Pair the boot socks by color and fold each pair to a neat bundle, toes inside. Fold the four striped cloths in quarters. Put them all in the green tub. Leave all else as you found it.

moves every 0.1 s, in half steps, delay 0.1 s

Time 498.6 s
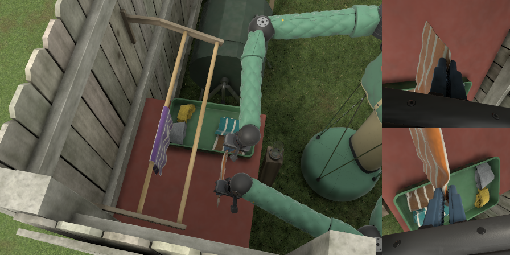C565 R520880400461591509411460519009e567819519 L509881350460591509410459519003e647843294

R486532507 L486532509
R470566512 L470568512
R461584516499500498500 L461588516499500498500e457540549
R463574515498500496500 L461576512499500498500e458528546
R468564513 L468566513499500498500
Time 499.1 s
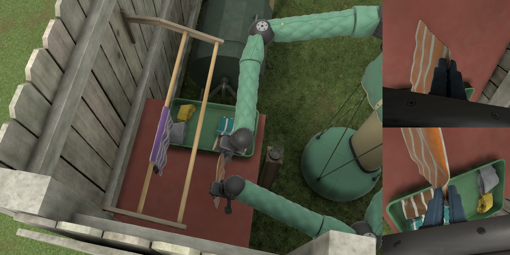C565 R513894402462592509410461520009e567825519 L502894351461592509410460519003e643847299

R475556512499500498500 L476558509499500498500
R480544509 L480544509497500499500
R480538509 L479536508497500499500
R480530509499500498500 L480528509
R479522508 L479524508
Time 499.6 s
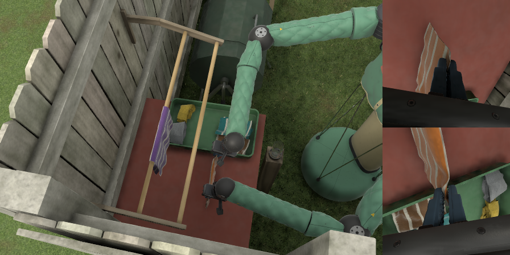C565 R506908403463593509410462520009e568833518 L495908353463593508409462519003e637853306

R484518508 L484520508
R491518504 L492518506
R507518501499500503500 L509516500501500502500
R525518497500500504500 L523516498
R539520495501500506500 L539518493500500504500
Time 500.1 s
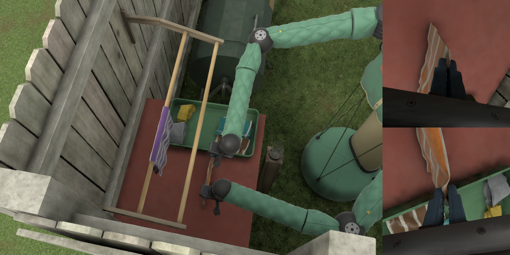C565 R503913404464593508409463520009e568836517 L493914354463592508410462519003e635855309

R547522491501500506500 L547522491501500506500
R551530491502500508500 L551530491502500508500
R550534490502500508500 L549534490502500508500
R553540491502500508500 L550538490502500508500
R555544490502500510500 L553544491502500510500e539526479
